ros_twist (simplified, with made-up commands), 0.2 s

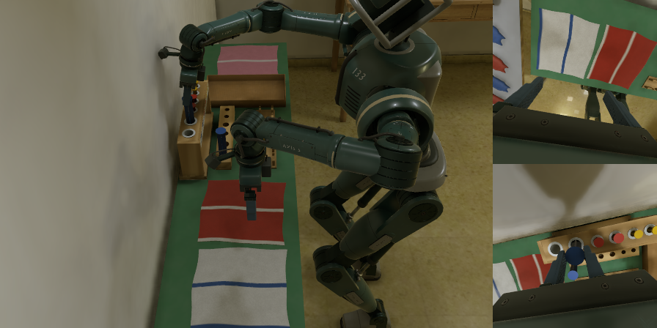R 607 -86 254, 20 1 -98, 2 -100 0, 32. L 394 367 301, 0 0 -100, 0 -100 0, 110. Base. Camera 346 1184 1195, 5 -72 -69, -100 -3 -4

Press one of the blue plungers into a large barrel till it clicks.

right_twist: {linear: {x: 0.000, y: 0.000, z: -0.024}, angular: {x: 0.00, y: 0.00, z: 0.00}}
right_gripper: {position: 0.024}
left_twist: {linear: {x: 0.000, y: 0.000, z: 0.000}, angular: {x: 0.00, y: 0.00, z: 0.00}}
left_gripper: {position: 0.110}
cmd_vel: {linear: {x: 0.000, y: 0.000}, angular: {z: 0.00}}
